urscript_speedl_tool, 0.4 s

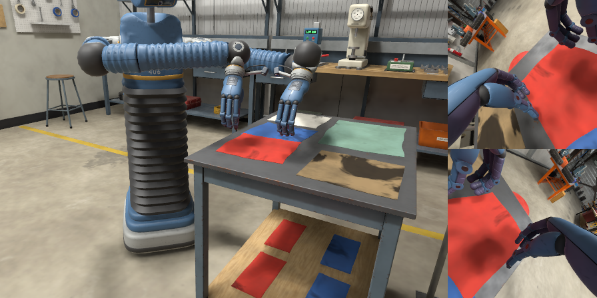R 42 270 1019, 1 100 7, -23 7 -97, 38, tips 15 13 144, 23 66 142, 6 67 142, -10 67 137. L 203 270 949, 3 100 7, 49 -8 87, 40, tips 15 -11 144, 23 -66 142, 6 -66 142, -10 -67 137. Camera 1141, 1 34 94, 100 -2 0

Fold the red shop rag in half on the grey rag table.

speedl(in_tool([0.010, -0.004, 0.004, 0.00, 0.00, 0.02]), a=5) # right
rq_move(199) # right
set_thumb([-0.001, 0.010, 0.001]) # right
set_index([-0.001, -0.002, 0.000]) # right
set_middle([0.000, -0.003, -0.001]) # right
set_ring([0.000, 0.000, 0.000]) # right
speedl(in_tool([0.002, -0.012, 0.005, 0.00, -0.01, 0.02]), a=5) # left
rq_move(179) # left
set_thumb([0.001, -0.008, 0.000]) # left
set_index([0.001, 0.000, 0.000]) # left
set_middle([0.001, -0.001, 0.000]) # left
set_ring([0.000, 0.000, 0.000]) # left
